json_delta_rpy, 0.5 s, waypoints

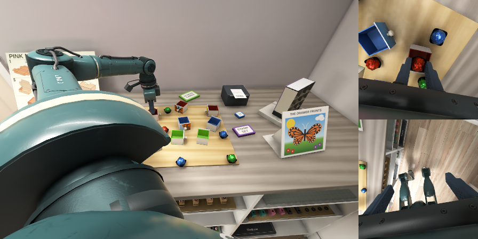R 403 -106 351, 0 0 -100, 0 -100 0, 110. L 295 638 66, 1 0 -100, 38 93 0, 29. Base. Head 57 40. Camera 76 71 505, 42 64 -65, 84 -55 0

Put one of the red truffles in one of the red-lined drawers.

{"right": {"position": {"x": -0.1, "y": -0.1, "z": 0.0}}, "left": {"position": {"x": -0.3, "y": 0.0, "z": -6.5}, "grip": 0.40}, "base": {"forward": 0.0, "left": -0.1, "turn_left": 0.0}, "head": {"pan": -0.1, "tilt": 0.0}}
